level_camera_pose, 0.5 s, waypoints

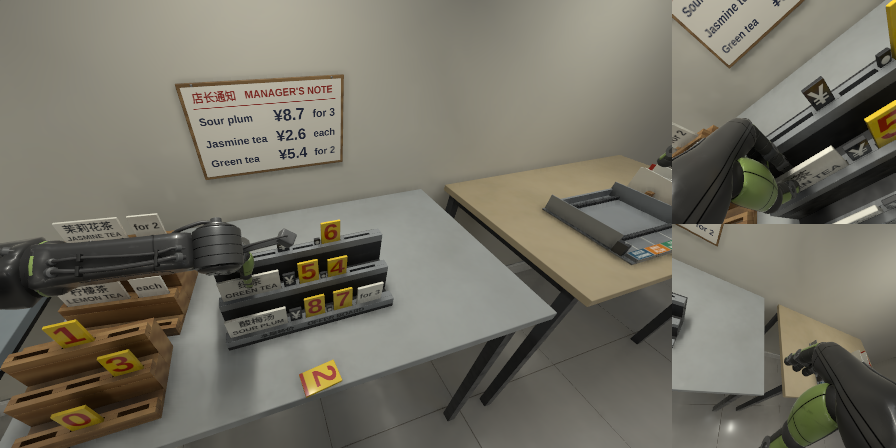R 391 135 248, 0 100 0, 15 0 99, 96, tips 15 -12 123, 21 106 124, 4 106 125, -13 107 122, -28 104 102. L -192 458 408, -1 100 5, 33 5 -94, 2, tips 15 -33 125, 16 -55 127, 7 -45 65, -10 -42 58, -22 -41 52. Base. Head 9 37. Camera 611, 0 61 79, 100 0 0
R598534312500600500515500599096t500500500i500500500m500500500r500500500l500500500 L452615352499600505533505406002t500500500i500500500m500500500r500500500l500500500 B500500500 E500500

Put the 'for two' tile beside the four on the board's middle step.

L448603354499600505533506406016t500508499i499487499m500501505r500500506l500501506
